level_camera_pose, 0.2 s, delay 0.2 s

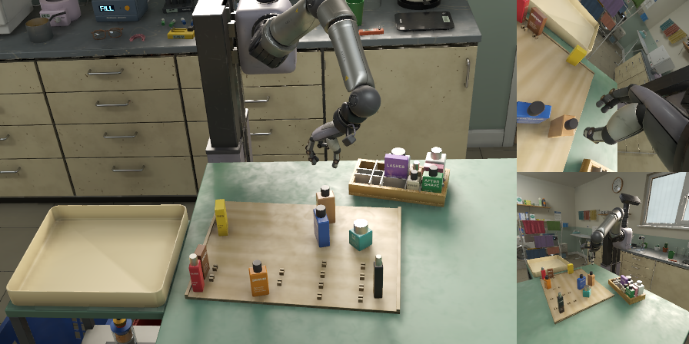R 81 911 1345, 0 100 0, -87 0 49, 37, tips 12 14 105, 20 64 105, 5 64 106, -8 34 55. Base. Camera 1102, -5 57 82, 100 8 0
R520728586500600500413500549037t500500500i500500500m500500500r500500500 B500500500

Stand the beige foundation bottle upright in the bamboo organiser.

R520738586499600500413500549029t500504500i500497500m500497500
